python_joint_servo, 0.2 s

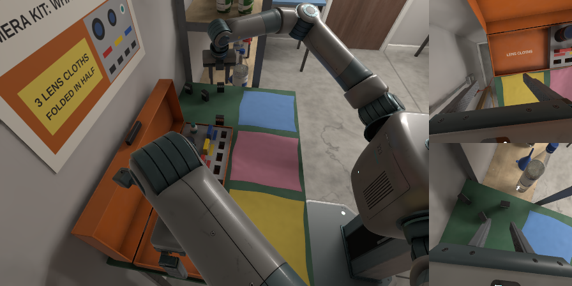R joints 124 43 -118 84 -83 98 -68, 667 -428 921, 6 -32 -95, -98 -20 1, 54. L joints 130 37 -110 81 -60 101 -139, 622 282 1019, 0 0 -100, 0 -100 0, 128. Torso joints 462. Base. Camera 535 423 1503, 12 -64 -76, -99 -16 -2
right.servo_j([2.171, 0.752, -2.052, 1.459, -1.451, 1.708, -1.188])
right.gripper.move(0.054)
left.servo_j([2.274, 0.654, -1.918, 1.416, -1.051, 1.758, -2.427])
left.gripper.move(0.128)
torso.move(0.462)
base.move(0.000, 0.000, 0.000)

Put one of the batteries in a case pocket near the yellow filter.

right.servo_j([2.164, 0.831, -2.061, 1.397, -1.460, 1.672, -1.350])
left.servo_j([2.274, 0.654, -1.918, 1.414, -1.051, 1.759, -2.428])
